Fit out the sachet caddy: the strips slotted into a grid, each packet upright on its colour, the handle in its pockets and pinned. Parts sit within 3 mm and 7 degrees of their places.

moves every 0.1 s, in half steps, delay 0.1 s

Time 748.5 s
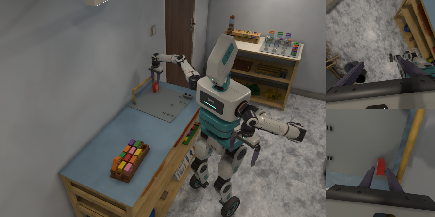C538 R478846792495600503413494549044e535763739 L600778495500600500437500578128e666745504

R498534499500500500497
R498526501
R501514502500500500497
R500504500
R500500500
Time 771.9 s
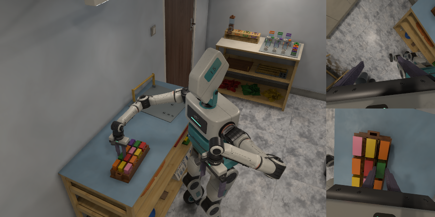C538 R424851568500600500408500540033e463784632 L553778451500600500452500588128e620745449

R500508500
hold
hold
R500500500500500500497
hold
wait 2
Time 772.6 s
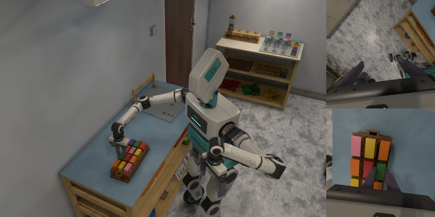C538 R424853568500600500408500540033e463785632 L553778451500600500452500588128e620745449

R500500500500500500497
hold
hold
R500498500
R500496500
R499496498
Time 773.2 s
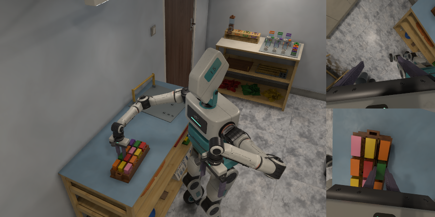C538 R424853568500600500408500540029e463785632 L553778451500600500452500588128e620745449

R501498496
R501500496
R499502498500500500504
R498504501
hold
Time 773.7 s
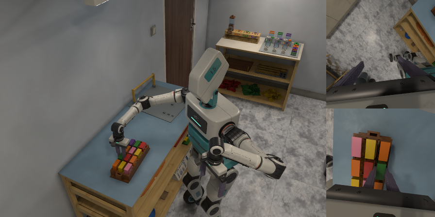C538 R424853567500600500408500540029e463785631 L553778451500600500452500588128e620745449

hold
hold
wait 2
R500474500
R500446500
R500424500
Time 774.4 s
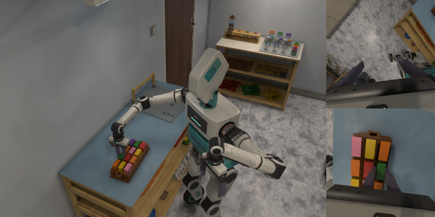C538 R424851567500600500408500540033e463784631 L553778451500600500452500588128e620745449

R501414504500500500511
R495406518501498504500
R488404537504496505500
R479418563505494509500
R472442583506490513500
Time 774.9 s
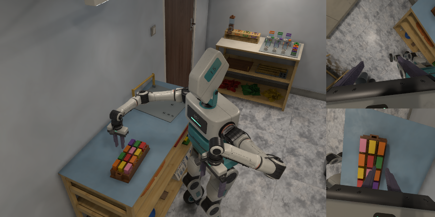C538 R422825573496600501407496538044e462772637 L553778451500600500452500588128e620745449

R466466598506488515500
R464482604507488517500
R465490606507488517500
R465494606507488517500
R463496607505488517500
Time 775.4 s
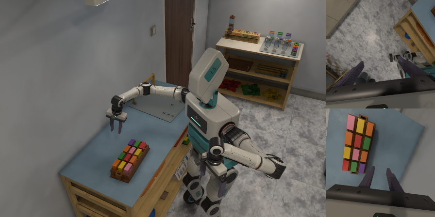C538 R413817598482598505406482528044e466769655 L553778451500600500452500588128e620745449

R463496607505490517500
R465498606505490517500
R464500604503488518500
R464500604503488518500
R464502604503488518500
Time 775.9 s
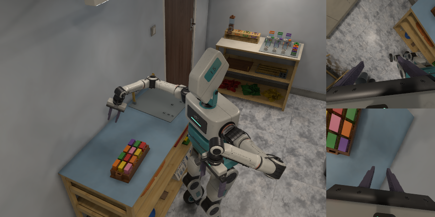C538 R403817627465594506408465516044e479769675 L553778451500600500452500588128e620745449

R464504604502488520500
R464506604502488520500
R465506602501488518500
R468506595501490516500
R475504572502492514500
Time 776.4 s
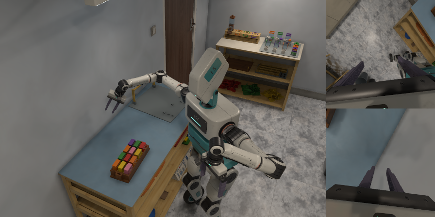C538 R393818655449586502414449505044e494767689 L553778451500600500452500588128e620745449

R484502546501496510500
R492500521501498504500
hold
hold
R500500500
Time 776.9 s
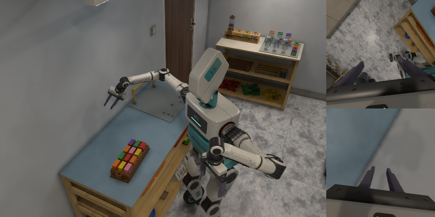C538 R389818667443582501418443501044e498765692 L553778451500600500452500588128e620745449

hold
B500500493
B500500480
R501500502 B500500466
R501500504 L499500502 B500500454
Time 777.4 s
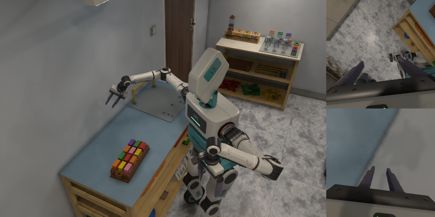C538 R393818674443582503418443504044e501765694 L548778452500600500456500590128e617745447

L498500501 B500500443
R501500502 L498500501 B500500435
B500500430
B500500428
B500500428
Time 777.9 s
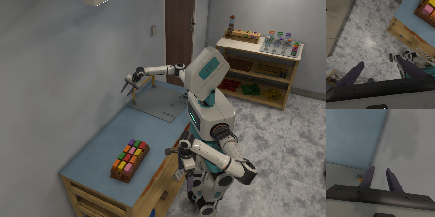C538 R425818720446582518422443525044e537765711 L516778465500600500481500598128e579745442

R502500499 L500500500 B500500431
B500500438
R500500500 B500500447
R498500499 B500500458
B500500470
